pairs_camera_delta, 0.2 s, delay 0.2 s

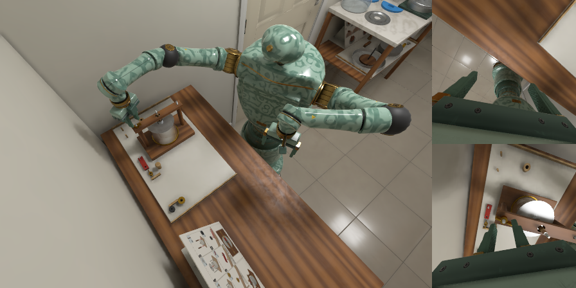R -349 -98 932, 2 49 87, 40 -80 44, 32. L 251 15 895, 3 49 87, -87 -41 26, 110. Base. Camera 1004, -2 -49 -87

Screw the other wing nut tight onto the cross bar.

R: position x=-1 y=-13 z=-24 grip=-4 | L: position x=+0 y=+0 z=+0 | base forward=+0 left=+0 turn_left=+0.0
